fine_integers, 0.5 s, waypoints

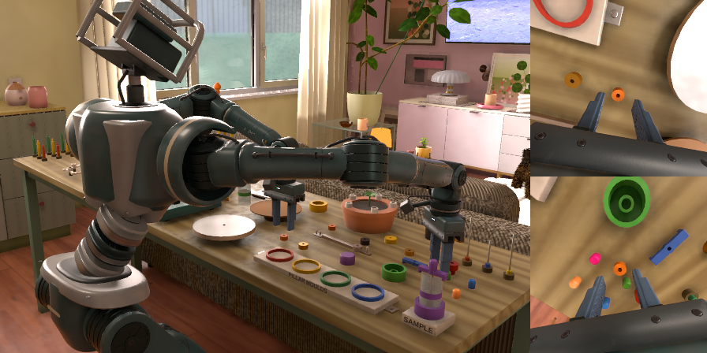R 489 -517 46, -1 0 -100, 59 81 -1, 42. L 412 -91 48, 0 0 -100, -3 100 0, 42. Base. Camera -593 -1067 562, 67 70 -26, 72 -69 0
48887,-51701,4608,-9673,-29760,100,4165,41168,-9141,4774,432,-31365,15,4235,0,0,0

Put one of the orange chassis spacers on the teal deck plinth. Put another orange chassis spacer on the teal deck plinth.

48775,-51385,1351,-9544,-29802,100,4165,41322,-9203,1491,423,-31366,23,4235,2,0,0
